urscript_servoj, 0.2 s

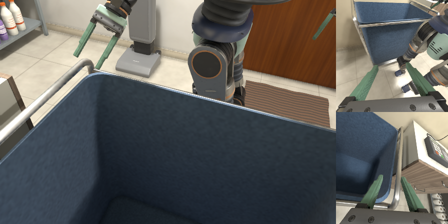R joints -55 53 -90 106 -24 -102 15, -319 -402 884, -25 -71 -66, -91 -7 42, 52. L joints 22 25 -39 89 83 -86 108, 325 40 855, -36 -69 -63, -93 33 17, 80. Torso joints 429. Camera 69 -919 1276, -21 70 -68, 94 33 5
servoj([-0.9534, 0.9254, -1.5715, 1.8432, -0.4134, -1.7757, 0.2605]) # right
rq_move(89) # right
servoj([0.3809, 0.4393, -0.6768, 1.5486, 1.4570, -1.5065, 1.8810]) # left
rq_move(0) # left
set_torso([0.429])

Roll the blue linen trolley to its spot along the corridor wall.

servoj([-0.9818, 0.8454, -1.5604, 1.7898, -0.4046, -1.7861, 0.3047]) # right
